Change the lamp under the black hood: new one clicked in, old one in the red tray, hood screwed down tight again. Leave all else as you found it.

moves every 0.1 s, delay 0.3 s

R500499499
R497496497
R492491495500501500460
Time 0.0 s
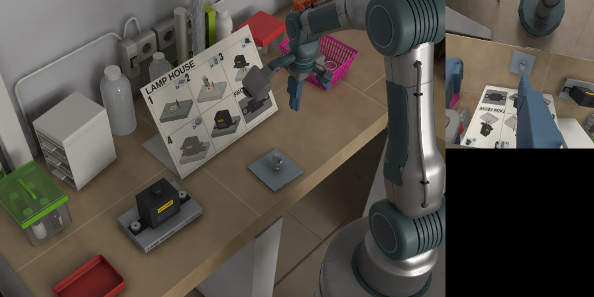C548 R547763521501600499420500440090e576643449

R477490488501503500460
R459494480502506500464
R445498474502511500500
R440499472502515500500
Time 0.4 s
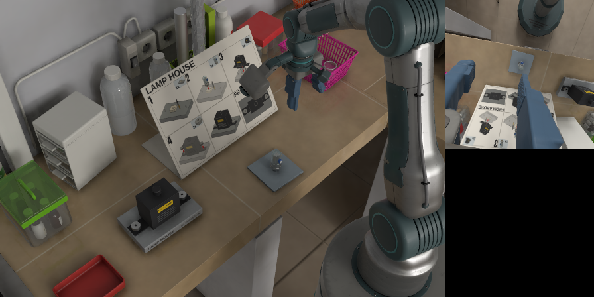C548 R545761519501600499419500441064e575643448

R440499471502520501500
R440499471503523502500
R440499472503526504500
R439499472503529505500
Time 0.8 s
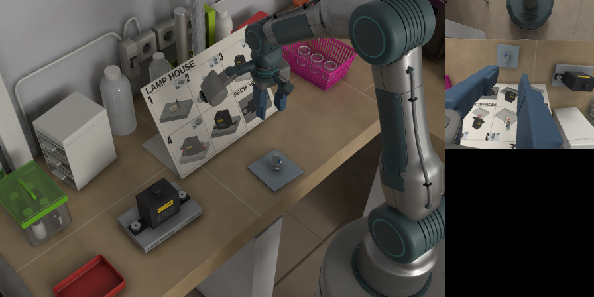C548 R522761509502600503410503457040e568643444

R440499472503531506500
R440499471503533507500
R440500472502535508500
R439502472501537509500
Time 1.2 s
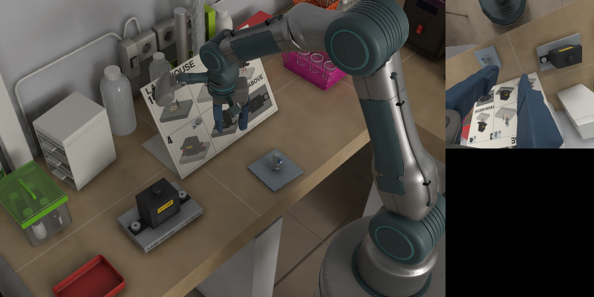C548 R496761498500600507400501496040e558645441

R441504473501540510500
R444507475500541511500
R447514476499535510500
R449523476499525507500
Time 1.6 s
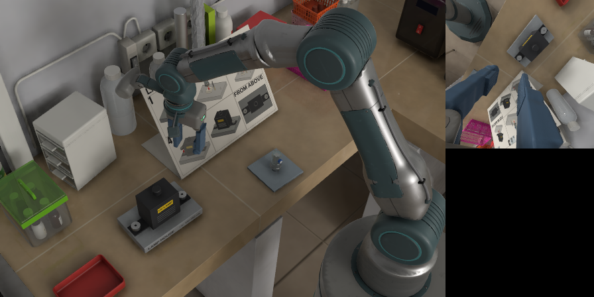C548 R470762486496599512412490547040e546649438

R456534479498519504500
R466545483498518501500
R479544490498515500500
R490533495499509500500
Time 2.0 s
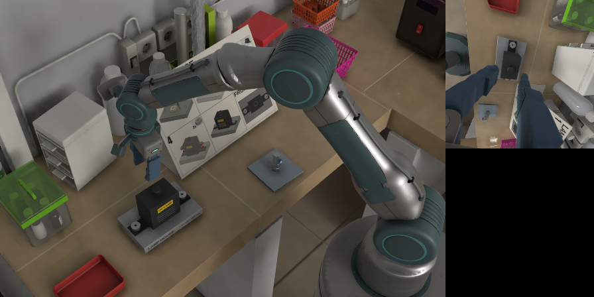C548 R447769476491598515444482581040e532657435

R498517498
hold
hold
hold
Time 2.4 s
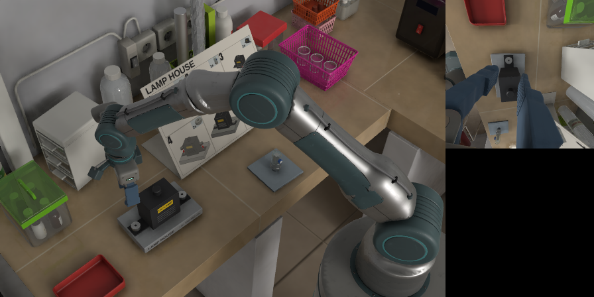C548 R439786472495599515460485590040e519669436

hold
R501499500
hold
R502498500
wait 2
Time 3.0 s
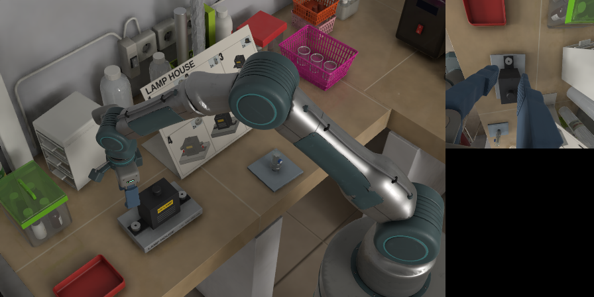C548 R439786472494599515460484590040e518670436

R502498500
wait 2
R500497498
R498495494500499501495
R498510493
R499536495
R499556498
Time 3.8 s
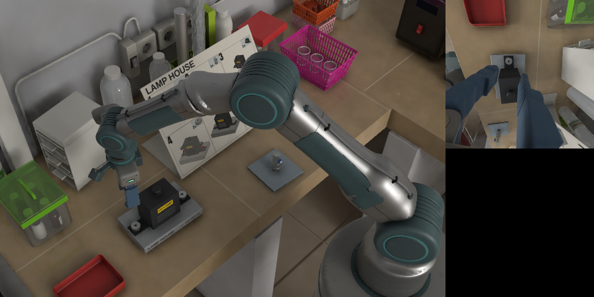C548 R439786471494599515459484590040e518670436

R500560499
R502548499
R502532499
R501516499
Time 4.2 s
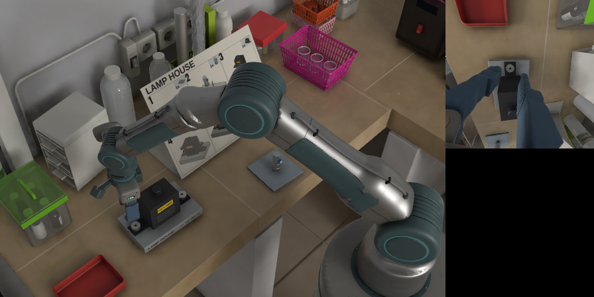C548 R437803470494599514459484590035e513677436

R501506500500501500500
hold
R502498500500500500500
hold
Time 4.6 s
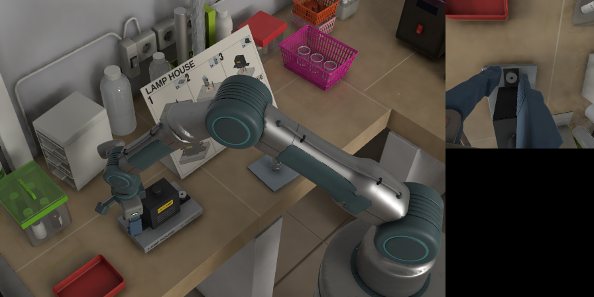C548 R437815469494599514459484590035e507685438

hold
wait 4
R505507503
R508514505
R507517504
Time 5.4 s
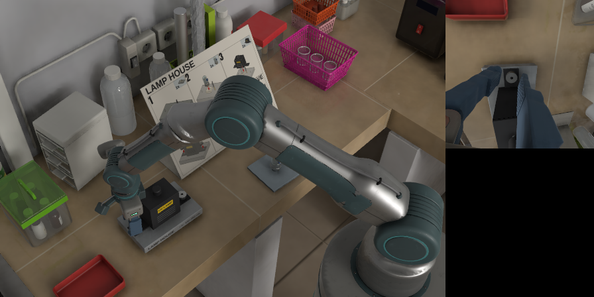C548 R438815469494599514459484590035e507686438

R503512501
R502508498
R502504497500500500476
R502501498
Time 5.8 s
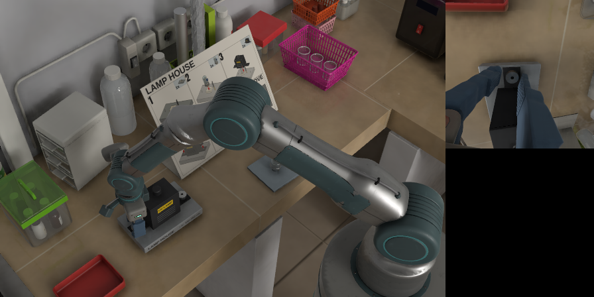C548 R439821471494599514459485590035e506688440

hold
hold
R502500499500498500500
R501500498500488500500
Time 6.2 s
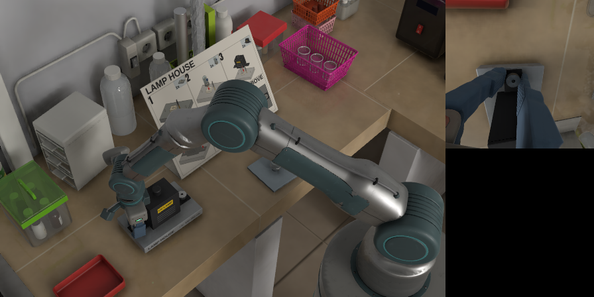C548 R439823470494599514459484590023e505690440

R500501497500477500500
R500501497500471500500
R500501497500472500500
R501501498500482500500
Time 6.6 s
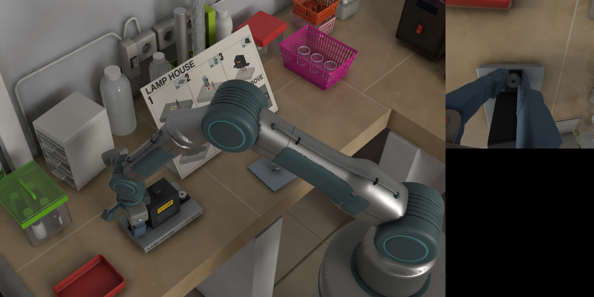C548 R439823470493599514453484587022e505690440

R502501499500493500510
R502501499500499500506
hold
hold
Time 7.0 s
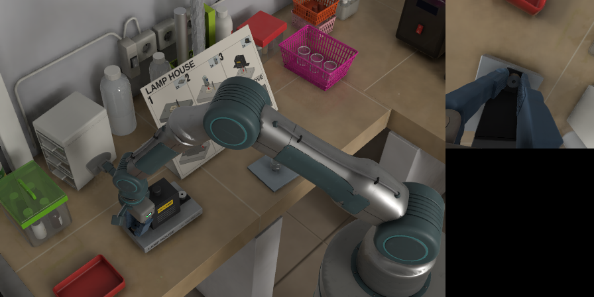C548 R438823469488599510426484565022e506689441

R504500499500501500500
R508498502500509500500
R511497503500515500500
R501497494500512499500
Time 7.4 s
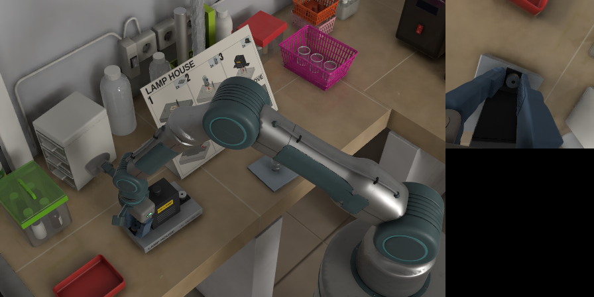C548 R438824469488599510425484564028e506689441

R489498484
R485498487
R493499498
R508498512
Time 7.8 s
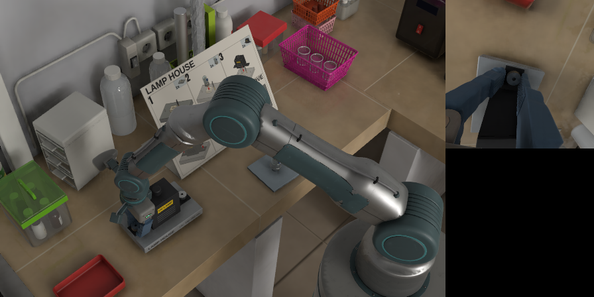C548 R439823470490599512436484575028e506688440

R520498519
R519498511
R509498498
R494498485
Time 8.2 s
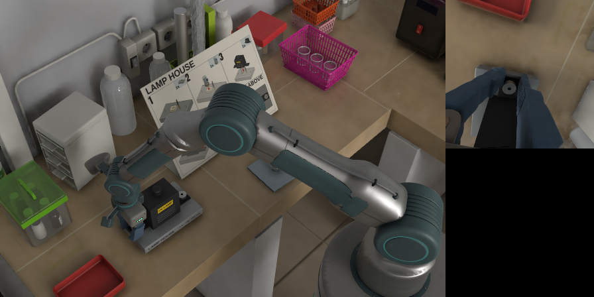C548 R436823469491599513436484575028e505690440

R483498480
R484499486
R493499499499500500500
R508498513
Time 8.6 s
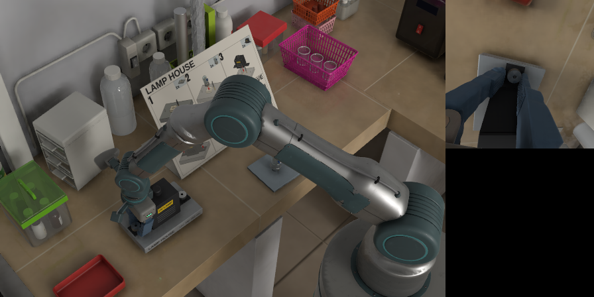C548 R439823470490599513436484575028e506688440

R520498518
R519498511
R510499498
R494499486
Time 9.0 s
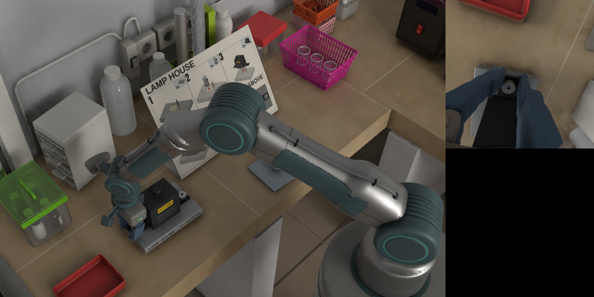C548 R436823469490599512436485575029e505690440

R483499480
R483499486
R493499499
R508498513
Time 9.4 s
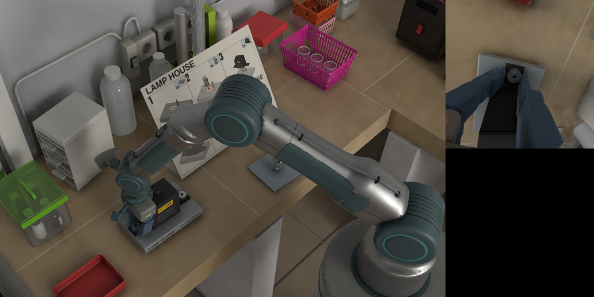C548 R440823470490599512436484576028e506688441

R519498518
R516498512
R506498501
hold
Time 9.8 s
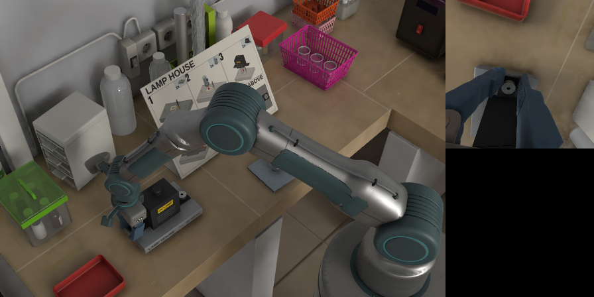C548 R436823469490599512436485575029e505690440

hold
hold
hold
hold
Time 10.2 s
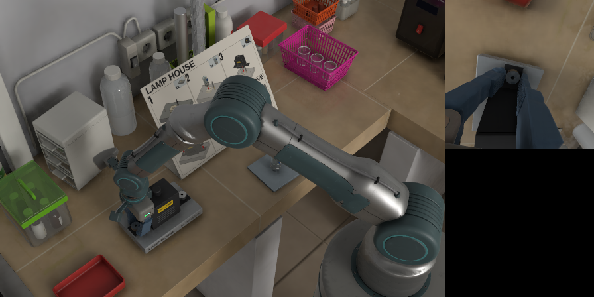C548 R440823471490599512436484575028e507688441

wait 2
R505499498
R506499496500499500500
R496498488
R486498481
R485498486
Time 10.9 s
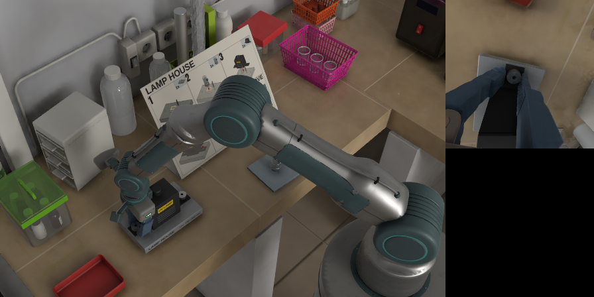C548 R440823471490599512436484575028e507688441

R493499498
R508499512
R519498519
R519497511
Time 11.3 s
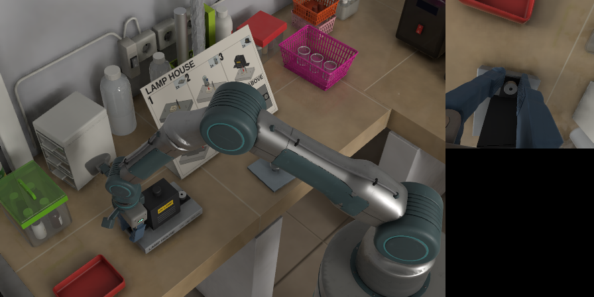C548 R435823466490599512435485575028e505690438

R510498498
R494499486
R483499480
R484499486
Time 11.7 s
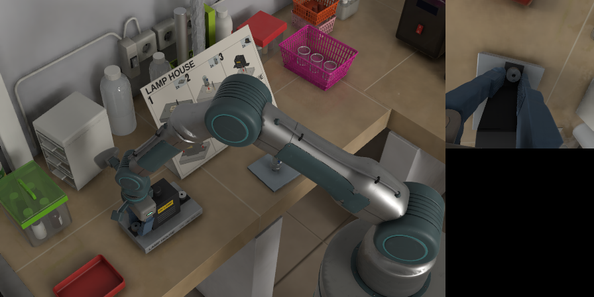C548 R441823471490599512435485575028e507688441

R493499499
R508498513
R519498519
R519498511
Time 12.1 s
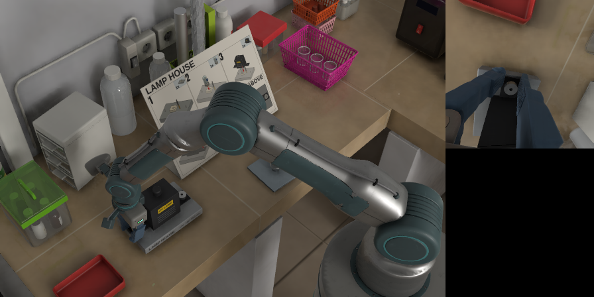C548 R435823466490599512435484575028e505690438

R510499498
R494499486
R483499480
R484499486
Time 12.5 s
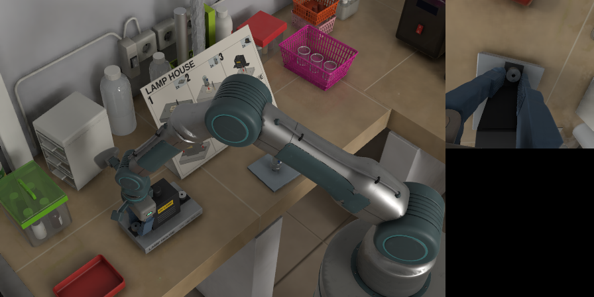C548 R441823471490599512435485575028e507688441

R493499499
R508498513
R519498519
R519498511
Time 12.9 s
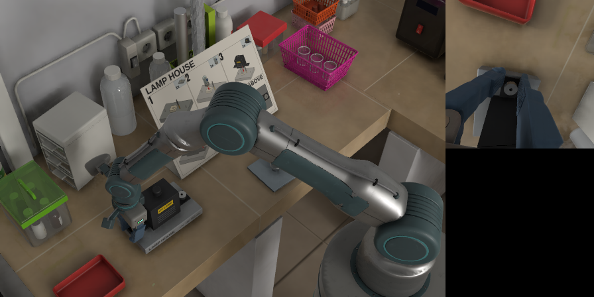C548 R435823466490599512435485575028e505690438

R510498499
R494499486
R483499480
R484499486
